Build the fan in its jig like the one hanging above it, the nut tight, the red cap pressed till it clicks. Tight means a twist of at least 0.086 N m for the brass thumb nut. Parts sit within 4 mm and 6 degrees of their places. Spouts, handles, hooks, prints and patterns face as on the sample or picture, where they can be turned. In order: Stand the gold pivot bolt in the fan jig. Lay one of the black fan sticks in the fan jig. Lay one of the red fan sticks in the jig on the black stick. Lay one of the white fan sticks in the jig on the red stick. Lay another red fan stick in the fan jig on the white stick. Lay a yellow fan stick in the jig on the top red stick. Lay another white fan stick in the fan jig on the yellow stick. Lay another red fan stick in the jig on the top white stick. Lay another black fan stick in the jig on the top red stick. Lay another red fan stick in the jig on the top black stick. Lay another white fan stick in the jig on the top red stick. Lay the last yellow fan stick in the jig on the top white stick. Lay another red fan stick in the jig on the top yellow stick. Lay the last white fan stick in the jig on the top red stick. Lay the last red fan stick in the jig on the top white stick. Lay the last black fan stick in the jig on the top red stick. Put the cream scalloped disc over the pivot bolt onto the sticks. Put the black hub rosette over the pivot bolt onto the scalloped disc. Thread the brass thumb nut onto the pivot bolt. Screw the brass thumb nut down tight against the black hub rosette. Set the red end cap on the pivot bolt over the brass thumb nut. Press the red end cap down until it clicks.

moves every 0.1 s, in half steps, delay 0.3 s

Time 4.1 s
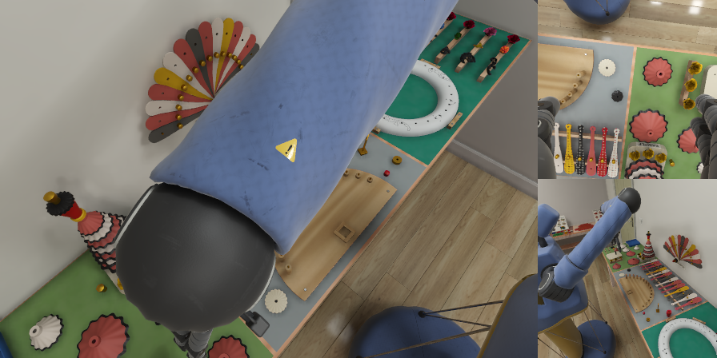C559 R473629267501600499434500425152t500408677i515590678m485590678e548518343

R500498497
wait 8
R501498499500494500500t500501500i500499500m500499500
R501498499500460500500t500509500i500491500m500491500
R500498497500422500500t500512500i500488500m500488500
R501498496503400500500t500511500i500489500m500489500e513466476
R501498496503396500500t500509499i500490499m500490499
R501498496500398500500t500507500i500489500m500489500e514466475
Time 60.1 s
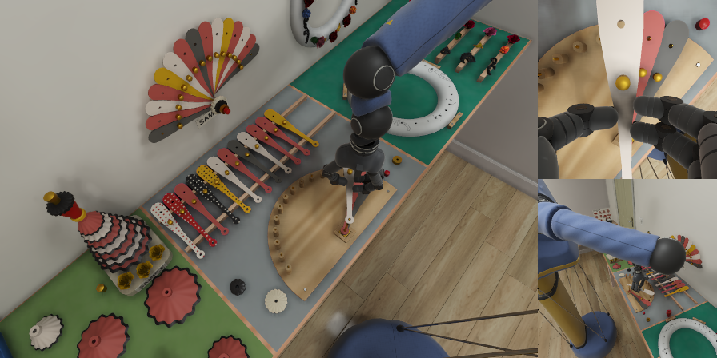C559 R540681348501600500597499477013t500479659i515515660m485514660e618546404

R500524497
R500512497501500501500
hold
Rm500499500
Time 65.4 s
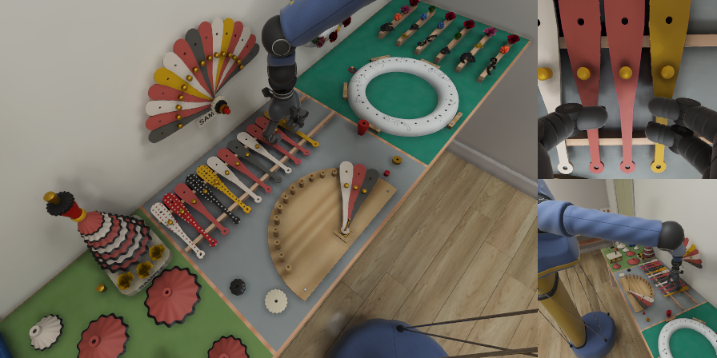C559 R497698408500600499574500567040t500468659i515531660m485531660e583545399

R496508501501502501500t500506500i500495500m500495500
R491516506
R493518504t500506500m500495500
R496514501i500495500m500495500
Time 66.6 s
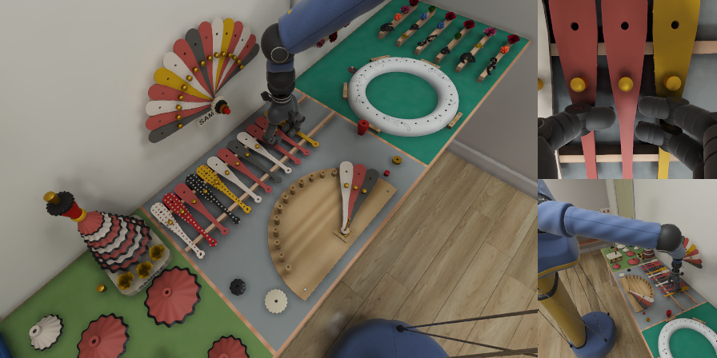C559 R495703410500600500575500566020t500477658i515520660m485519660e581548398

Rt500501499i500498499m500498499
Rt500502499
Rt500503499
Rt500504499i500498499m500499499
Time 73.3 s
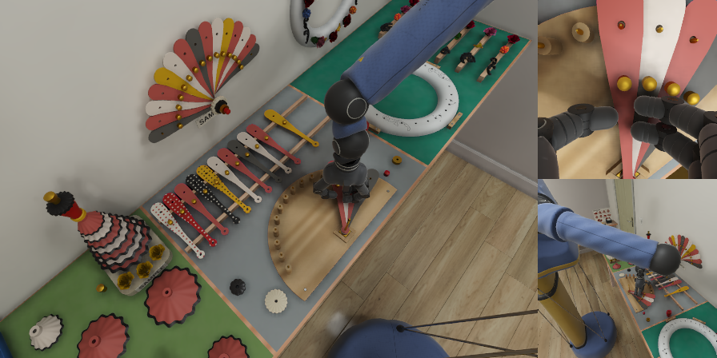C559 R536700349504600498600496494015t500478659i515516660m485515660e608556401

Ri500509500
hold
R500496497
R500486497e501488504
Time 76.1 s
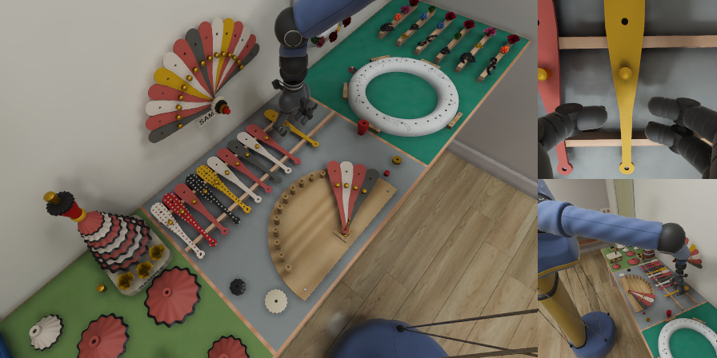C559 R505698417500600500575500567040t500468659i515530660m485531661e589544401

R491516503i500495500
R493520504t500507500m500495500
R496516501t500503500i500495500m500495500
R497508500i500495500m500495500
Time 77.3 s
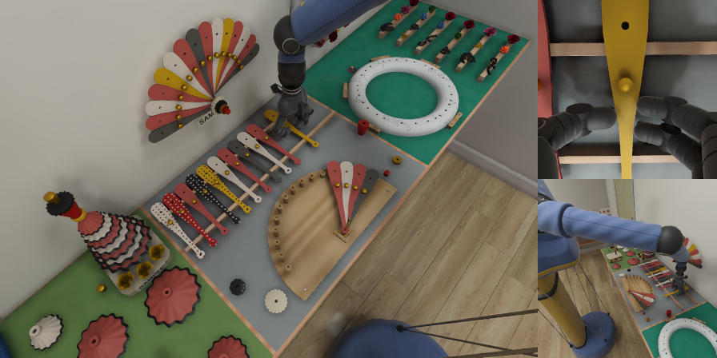C559 R503703418500600500575500567018t500478659i515518660m485518660e587548399

Rt500502498i500497498m500499499
Ri500497499
Rt500503499
R501490496e493496499
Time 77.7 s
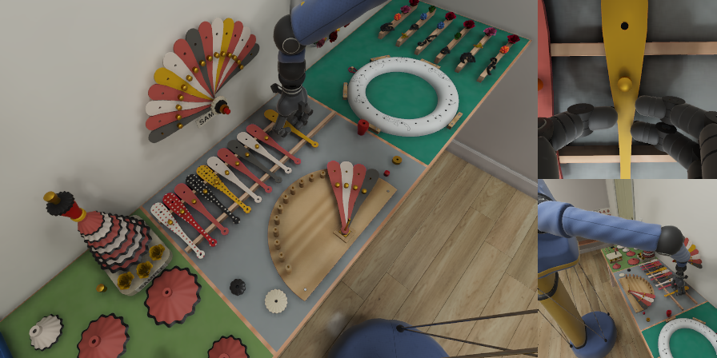C559 R503703418500600500575500567015t500478659i515517660m485515660e587548399

R504482493
R507462487500502500500i500497499m500498499
R517440480500506500500
R523420469500510500500
R527412459500514500500
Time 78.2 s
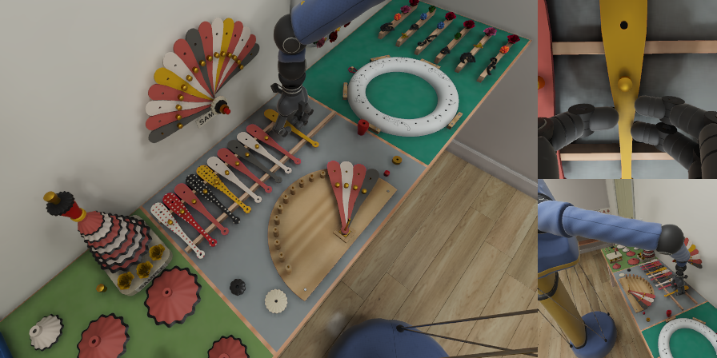C559 R503702417500600500575500567014t500479658i515517660m485515660e587546400

R530416445500518500500
R536434428499522499500
R539460411499524499500
R540482404499524499500e533500504
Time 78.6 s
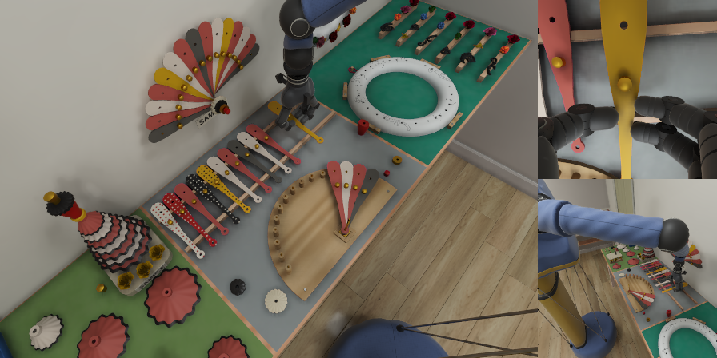C559 R508688412499600500579500562013t500479658i515516660m485514660e597537403

R542494400499522499500
R540498398499522499500
R540498398499522499500
R542498397499524499500
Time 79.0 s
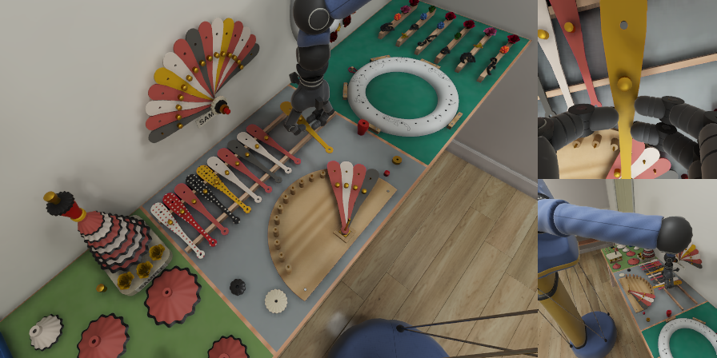C559 R515678395499600501588500548013t500479658i515516660m485514660e607533405

R543498398499524499500e513518499
R542500400499522499500e507516499
R540500404499520499500e503518497
R536502411500518500500e503520497
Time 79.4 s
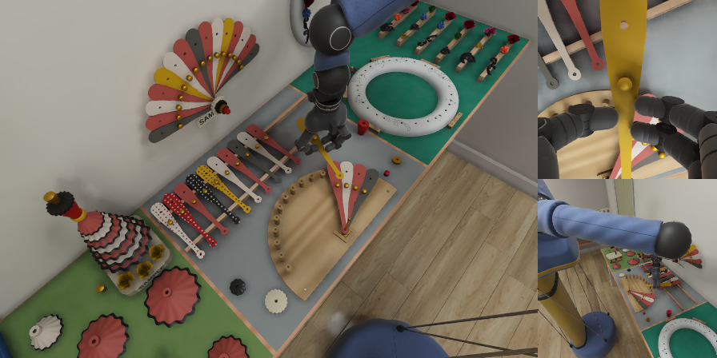C559 R524678375500600501595500533013t500479658i515516660m485514660e611536405

R527504431500512500500
R519504453499508499500
R511502475
R503500489
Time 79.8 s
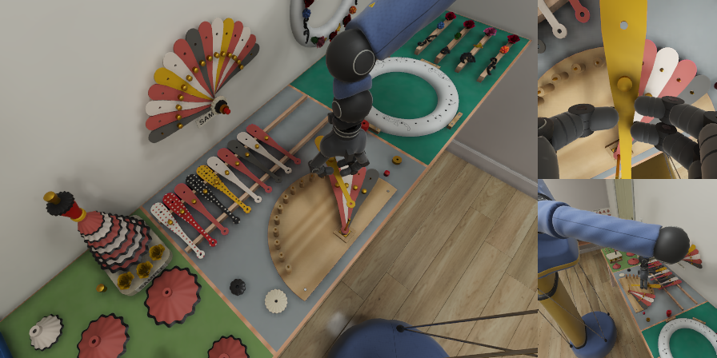C559 R532678355500600501598500518013t500479658i515516660m485514660e612540405

hold
hold
hold
R489496494
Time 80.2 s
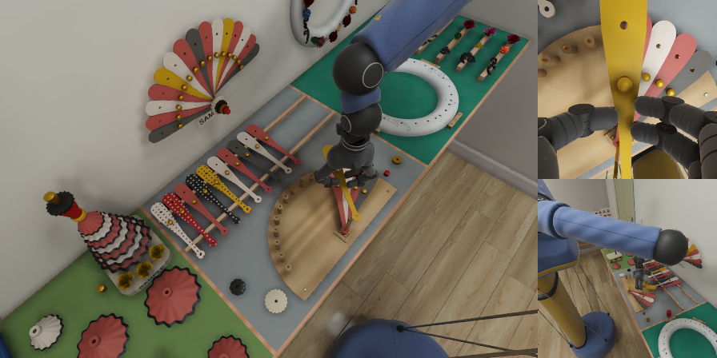C559 R535679349501600500599499514013t500479658i515516660m485514660e611542405

R477498491
R477498491
R487500496
R499504499
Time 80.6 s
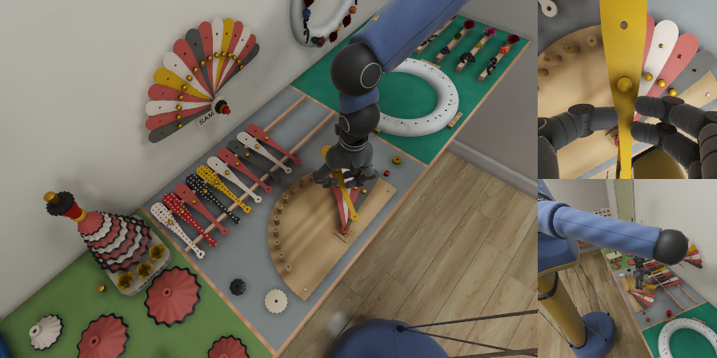C559 R533679349501600500599499514013t500479658i515516660m485514660e610542404

R501512499
hold
R500502497
R499498496501500501500
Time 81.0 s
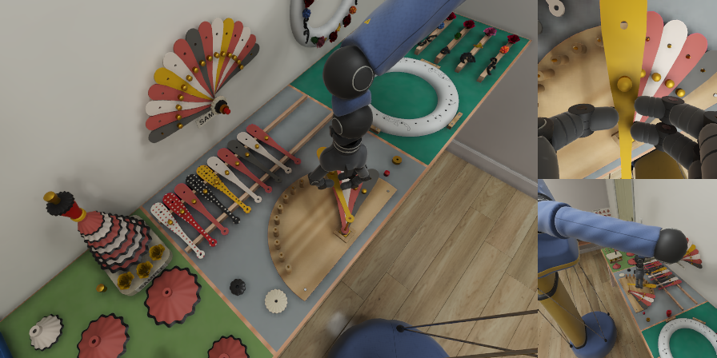C559 R531681348501600500599499514013t500479658i515516660m485514660e607543404

hold
R500496497
R501498499
R500514497
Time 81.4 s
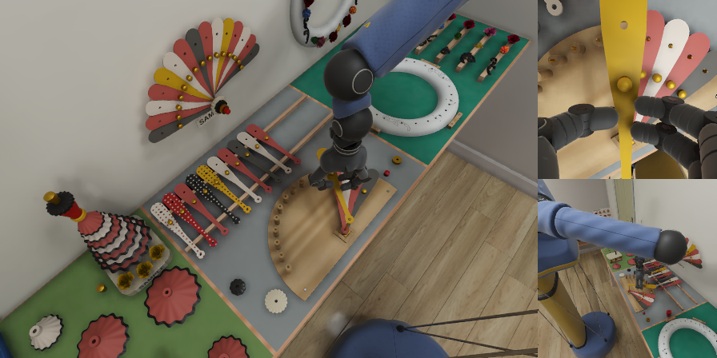C559 R531682348500600500599500514013t500479658i515516660m485514660e607544404

R500528497
R500532497
R501526499
R500512497
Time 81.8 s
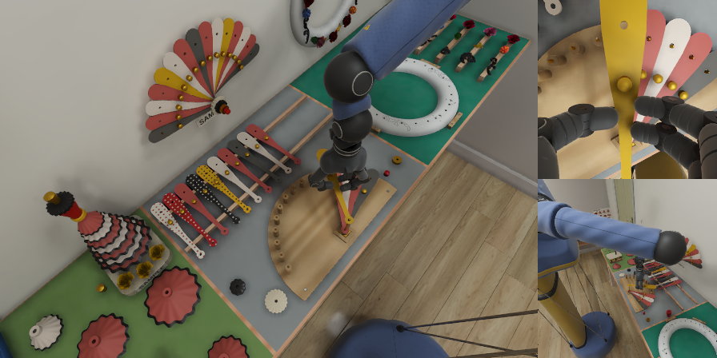C559 R531684348500600500599500514013t500479658i515516660m485514660e607545404

hold
hold
R500498497
hold
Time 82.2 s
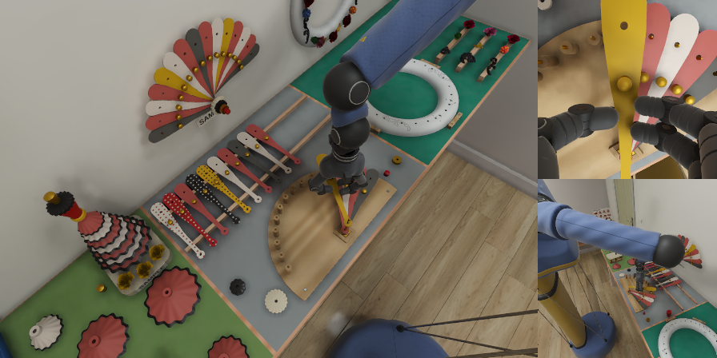C559 R531689348500600500599499514013t500479659i515516660m485514659e607548403

R500498497
R500502497i500496498m500499500
R500510497
R500524497500498500500e497512497
R500536497e496518496
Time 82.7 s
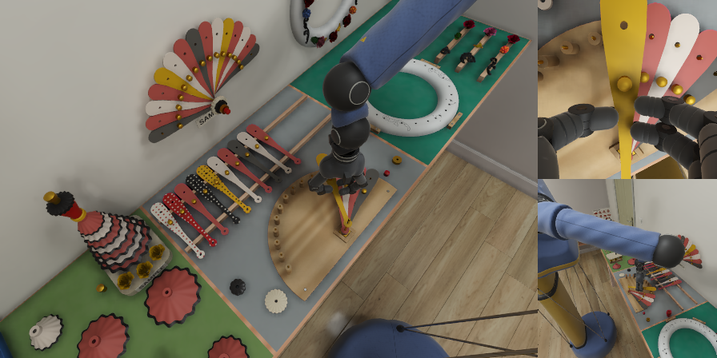C559 R531689348500600500599500514013t500479658i515516660m485514660e607548403

R499538499e497522494
R500530497500500500500
R500520497
R500514497
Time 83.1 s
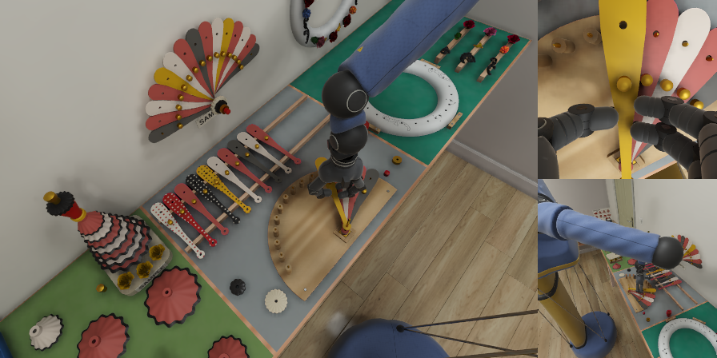C559 R531695348500600500599500515013t500479659i515516660m485514660e605551402

R500508497500500500500
hold
hold
hold
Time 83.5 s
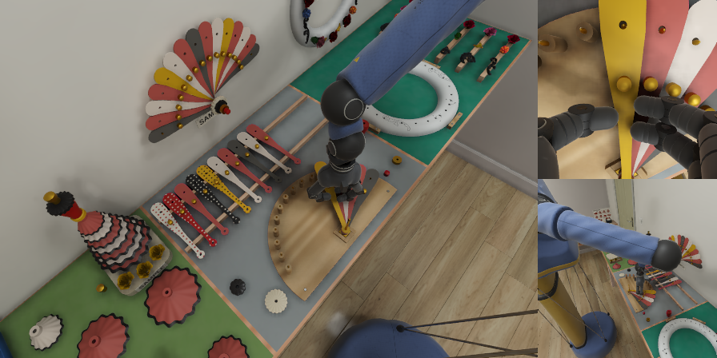C559 R531700348501600500599499515013t500479659i515516660m485514660e604554401

Rt500501500i500498499
Rt500500499i500499500m500499500
Rt500498500i500502500m500502500
Rt500497500i500503500m500503500
Rt500496500i500505500m500505500
Rt500492500i500509500m500511500
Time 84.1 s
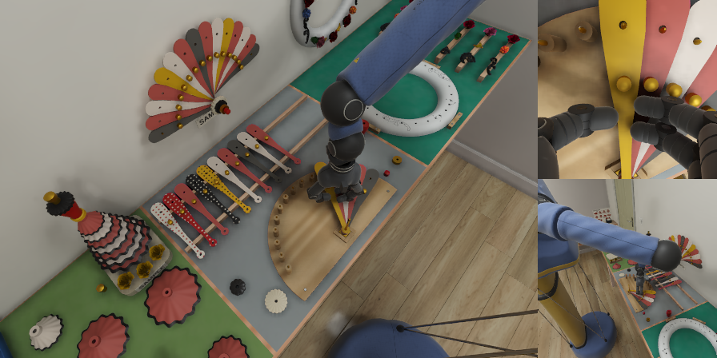C559 R531700348501600500599499515013t500479659i515516660m485514660e604554401

Rt500490501i500512500m500514500
Rt500493501
Rt500497500
hold
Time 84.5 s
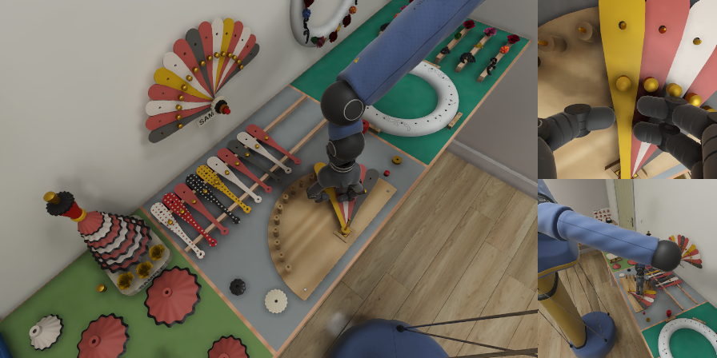C559 R531700348501600500599499515023t500475658i515521660m485519660e604554401

R501492499
R501480499
R493462504500496500500
R480444514500488500500
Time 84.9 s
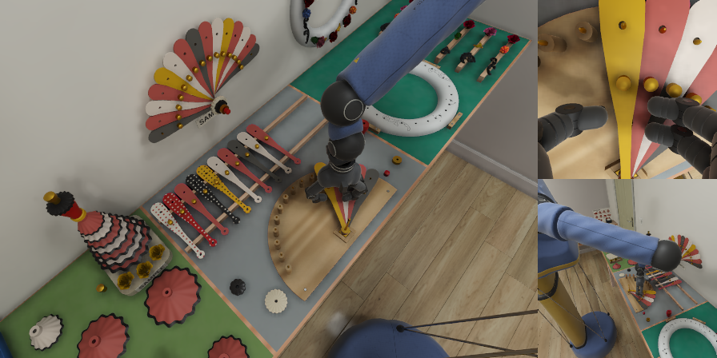C559 R531700348501600500599499515040t500468659i515530660m485530660e604554401

R463440531500482500500
R440450548500476500500e476456507
R426468559500472500500e459464501
R418482565500472500500
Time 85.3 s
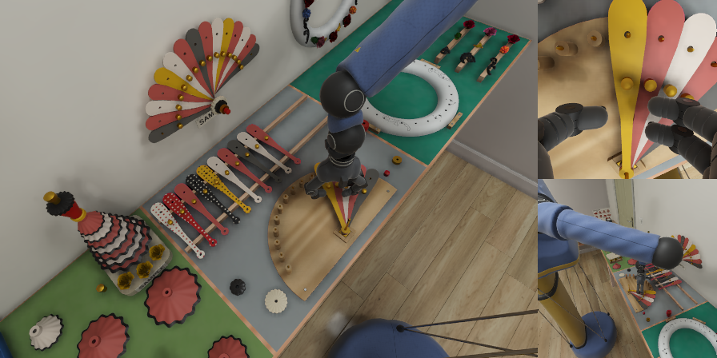C559 R529693350500600500598500519040t500468659i515530660m485531660e605550402

R418492565500472500500
R419496566500474500500
R419500566501474501500
R419502566501476501500e438492485
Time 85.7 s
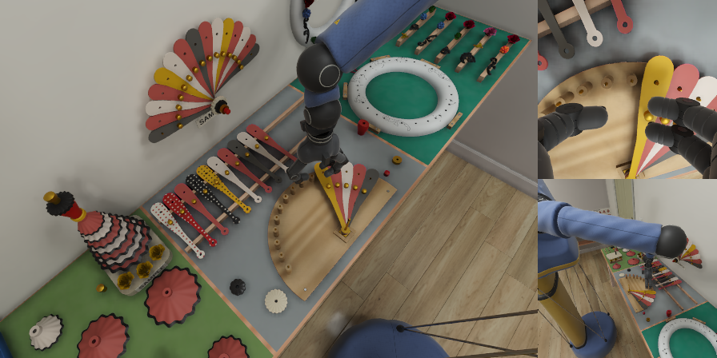C559 R515686362500600499593500537040t500468659i515530660m485531660e597543403

R423510562501478501500
R425520558501478501500
R436534552503482500500
R447542546503488500500
